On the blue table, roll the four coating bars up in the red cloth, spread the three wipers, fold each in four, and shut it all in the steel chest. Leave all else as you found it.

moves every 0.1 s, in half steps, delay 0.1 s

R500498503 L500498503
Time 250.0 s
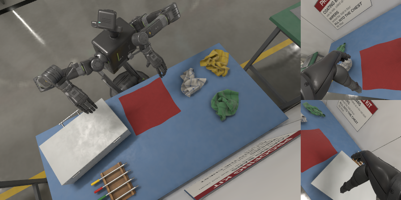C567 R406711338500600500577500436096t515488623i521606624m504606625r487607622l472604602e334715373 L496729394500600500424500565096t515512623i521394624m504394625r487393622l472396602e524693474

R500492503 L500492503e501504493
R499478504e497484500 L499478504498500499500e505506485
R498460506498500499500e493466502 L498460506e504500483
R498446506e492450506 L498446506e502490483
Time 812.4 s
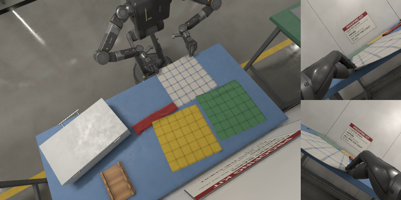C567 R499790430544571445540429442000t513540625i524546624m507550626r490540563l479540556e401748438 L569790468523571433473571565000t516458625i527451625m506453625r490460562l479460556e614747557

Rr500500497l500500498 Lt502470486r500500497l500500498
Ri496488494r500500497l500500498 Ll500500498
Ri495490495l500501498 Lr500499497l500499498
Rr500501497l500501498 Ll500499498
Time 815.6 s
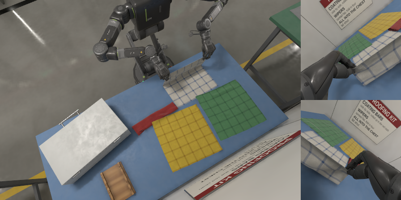C567 R517760397514598489556483419000t514541625i525546624m506550627r490543556l478542551e417715423 L587760435502598482463517591000t516457625i527451625m506454625r490457556l478458551e618716533

R522498456515502510500 L525498458516498506500
R522504459513500509500 L521504460513498506500
R521510463510500506500 L520510462512500505500
R520514464508500507500 L520516464512500505500
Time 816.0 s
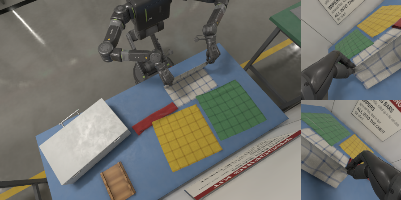C567 R522761388507600500557496418000t514541625i525546624m506550627r490543556l478542551e426713421 L591761426497600494461505592000t516457625i527451625m506454625r490457556l478458551e615714524

R519518466508500507500 L520518464510500504500
R517520465509500508500 L519518466510500504500
R517520465510500506500 L519520466510500504500
R519520466510500506500 L519520466510500504500
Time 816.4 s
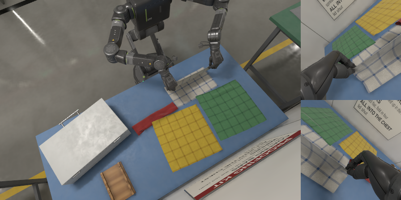C567 R526765381502600506557504418000t514541625i525546624m506550627r490543556l478542551e435715420 L595765419494600502462496592000t516456625i527451625m506454625r490457556l478458551e611715516

R517522468508500507500 L517522468510500504500
R516526469508500507500 L518524470509500505500
R515528471506502505500e548508502 L516528472507500504500e473508461
R516530472506502505500 L516532472506500502500
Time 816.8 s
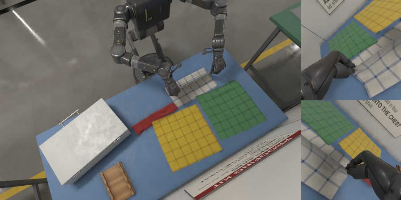C567 R529771374498599513557512419000t514541625i525546624m506550627r490543556l478542551e445717420 L599771412490599509462488592000t516456625i527451625m506454625r490457556l478458551e605718508

R514532472505500504500 L515532473506500502500
R515534473505500504500 L515536473506498502500
R514532475505500504500 L515532473506498502500
R509518484503500503500 L509520484504500501500
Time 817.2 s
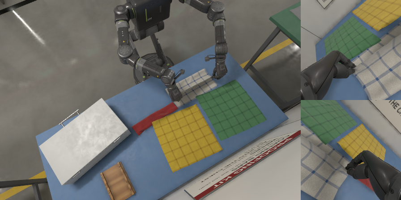C567 R533778368494598517556518419000t514541625i525546624m506550627r490543556l478542551e455720421 L602778406488598514462483591000t516456625i528451625m506454625r490457556l478458551e598721500

R501506496
hold
hold
hold
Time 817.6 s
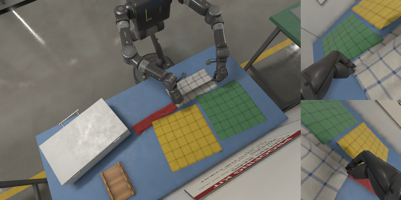C567 R533780367494598519556519419000t514541625i525546624m506550627r490543556l478542551e457721422 L603780405488598515463481591000t516456625i528451625m506454625r490457556l478458551e597722499

hold
hold
R497498503 L499498504
hold
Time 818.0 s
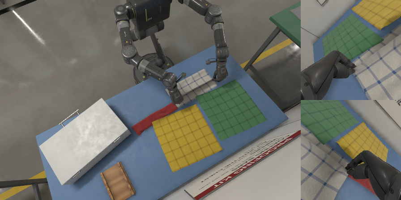C567 R533780367494598518556519419000t514541625i525546624m506550627r490543556l478542551e457721422 L603780405488598515462481591000t516456625i528451625m506454625r490457556l478458551e597722499

L499496504
hold
hold
R504508498502500501500 L504508498503500500500
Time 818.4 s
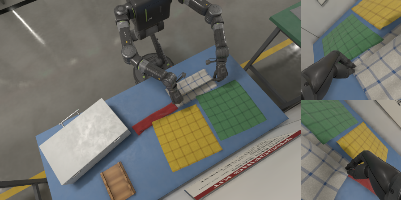C567 R533780367494598518556519419000t514541625i525546624m506550627r490543556l478542551e457721422 L603780405488598515462481591000t516456625i528451625m506454625r490457556l478458551e597722499

R508518494503500503500 L511520494504500501500
R512526492503500503500 L512528492504500501500
R512526492503500503500 L512526492504500501500
R508522494 L508520494
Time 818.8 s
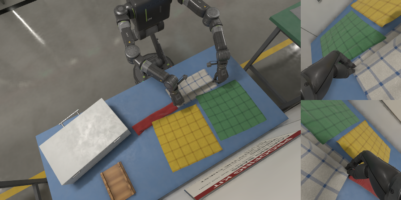C567 R536785365492597521555522420000t514541625i525546624m506550627r490543556l478542551e464724424 L605785403487597518463478590000t516456625i528451625m506454625r490457556l478458551e592724494

R504516495 L504516495
R500514497500500500500 L501514498
R500514497 L500512500
L500506500
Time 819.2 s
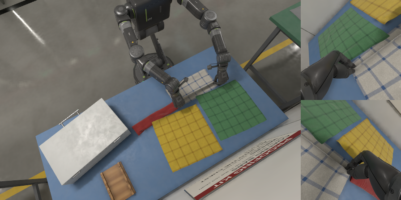C567 R536789364492597521555522420000t514541625i525546624m506550627r490543556l478542551e469726425 L606788402487597519463478590000t516456625i528451625m506454625r490457556l478458551e588726492

hold
R497496503
L499498504
hold
